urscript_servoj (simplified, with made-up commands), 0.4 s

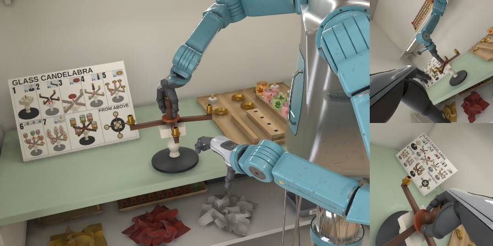R joints 88 28 -109 97 49 -89 123, 509 -184 187, 0 -1 -100, 71 -71 0, 34, tips 14 22 124, 24 71 125, 6 72 125. L joints -24 29 -13 133 45 -32 -28, 325 114 173, 39 -37 -84, -62 57 -54, 96, tips 15 12 123, 21 -106 124, 4 -106 125. Torso joints 418. Base. Camera 171 1050 763, 21 -87 -44, -98 -19 -8
right: servoj([1.5307, 0.4868, -1.8978, 1.7014, 0.8623, -1.5517, 2.1460])
right: rq_move(163)
right: set_thumb([0.014, 0.022, 0.124])
right: set_index([0.024, 0.071, 0.125])
right: set_middle([0.006, 0.072, 0.125])
left: servoj([-0.4126, 0.5119, -0.2226, 2.3274, 0.7926, -0.5574, -0.4804])
left: rq_move(0)
left: set_thumb([0.015, 0.012, 0.123])
left: set_index([0.021, -0.106, 0.124])
left: set_middle([0.004, -0.106, 0.125])
set_torso([0.418])
set_base([0.000, 0.000, 0.0000])

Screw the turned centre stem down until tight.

right: servoj([1.6342, 0.7341, -2.0459, 1.8569, 0.7205, -0.9088, 1.4330])
right: rq_move(187)
right: set_thumb([0.015, 0.027, 0.124])
right: set_index([0.024, 0.066, 0.125])
right: set_middle([0.006, 0.067, 0.125])
left: servoj([-0.4126, 0.5126, -0.2236, 2.3243, 0.7936, -0.5548, -0.4820])
